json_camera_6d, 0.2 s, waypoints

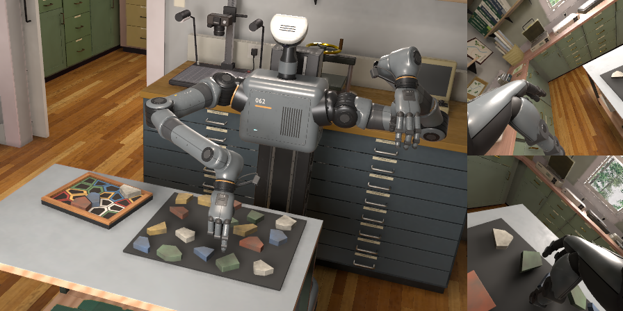R -30 241 1647, -7 91 42, -17 40 -90, 49, tips 17 2 124, 28 90 125, 6 44 75, -13 41 67. L 469 -56 1622, -6 90 42, 1 -42 91, 96, tips 17 13 122, 29 -106 123, 6 -107 125, -18 -107 121. Base. Camera 990, 6 -90 -42
{"right": {"position": [-0.030, 0.241, 1.647], "rotation": [0.982, 0.139, -0.127, -0.174, 0.402, -0.899], "gripper": 0.049, "thumb": [0.017, 0.002, 0.124], "index": [0.028, 0.090, 0.125], "middle": [0.006, 0.044, 0.075], "ring": [-0.013, 0.041, 0.067]}, "left": {"position": [0.469, -0.056, 1.622], "rotation": [-0.998, -0.063, -0.013, 0.015, -0.423, 0.906], "gripper": 0.096, "thumb": [0.017, 0.013, 0.122], "index": [0.029, -0.106, 0.123], "middle": [0.006, -0.107, 0.125], "ring": [-0.018, -0.107, 0.121]}, "base": [0.000, 0.000, 0.000]}

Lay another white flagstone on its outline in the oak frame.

{"right": {"position": [0.059, 0.263, 1.613], "rotation": [0.983, -0.022, 0.183, 0.176, 0.414, -0.893], "gripper": 0.050, "thumb": [0.017, 0.002, 0.124], "index": [0.028, 0.090, 0.125], "middle": [0.006, 0.044, 0.074], "ring": [-0.013, 0.041, 0.067]}, "left": {"position": [0.469, -0.057, 1.622], "rotation": [-0.998, -0.064, -0.013, 0.015, -0.424, 0.906], "gripper": 0.096, "thumb": [0.017, 0.013, 0.122], "index": [0.029, -0.106, 0.123], "middle": [0.006, -0.107, 0.125], "ring": [-0.018, -0.107, 0.121]}, "base": [0.000, 0.000, -0.001]}
